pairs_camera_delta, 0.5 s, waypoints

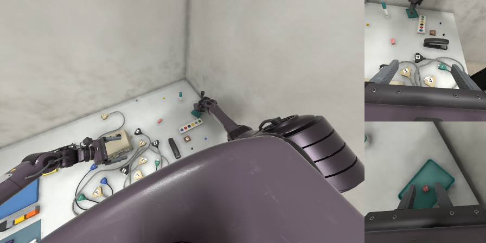R 137 -101 988, -3 8 100, 100 -8 4, 40. L -317 136 634, 72 -4 69, 48 75 -46, 110. Base. Camera 839, 0 -50 -86

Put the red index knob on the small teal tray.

R: position x=+5 y=+6 z=-95 | L: position x=+0 y=+0 z=+0 | base forward=+0 left=+0 turn_left=+0.0
